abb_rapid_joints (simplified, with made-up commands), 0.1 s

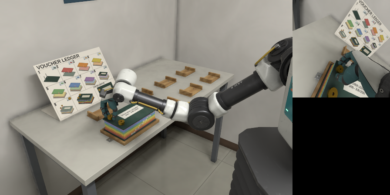R joints 42 13 70 -10 -79 34, 622 -400 91, 0 1 -100, 76 -65 -1, 30, tips 15 24 124, 24 69 125, 7 69 125, -10 40 66, -21 39 60. Torso joints 333. Base. Camera 403 518 651, 6 -89 -45, -100 -5 -2
MoveAbsJ [42.1,13.0,70.1,-10.0,-79.3,33.9], v10, fine, tool0;
g_MoveTo 29.9;
Set_thumb [14.7,24.4,124.0];
Set_index [23.7,69.3,124.9];
Set_middle [6.6,69.4,125.2];
Set_ring [-9.8,40.0,66.3];
Set_little [-21.0,39.3,59.6];
Set_torso [332.6];
Set_base [0.0,0.0,0.0];

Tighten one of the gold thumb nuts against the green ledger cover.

MoveAbsJ [42.1,13.0,69.9,-10.2,-79.2,34.2], v10, fine, tool0;
g_MoveTo 21.6;
Set_thumb [15.7,32.5,122.5];
Set_index [23.7,65.0,124.9];
Set_middle [6.1,64.7,124.3];
Set_ring [-9.8,39.9,65.9];
Set_little [-21.6,39.4,59.2];
